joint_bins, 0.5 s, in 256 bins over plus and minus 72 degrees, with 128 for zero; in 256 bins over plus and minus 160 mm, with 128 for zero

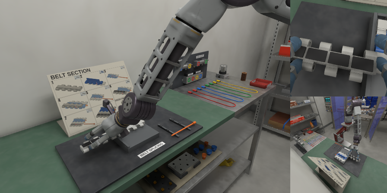R joints 40 61 89 55 -24 56, 705 -564 86, 30 -68 -67, -91 -40 1, 103, tips 18 -60 146, 18 59 147, -18 64 146, -18 -63 146. Torso joints 584. Base. Camera 841 39 490, -44 -81 -39, -87 49 -3

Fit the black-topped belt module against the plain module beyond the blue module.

143 116 157 83 119 163 207 128 128 128 128 128 128 128 125 127 128 132 128 128 128 128 128
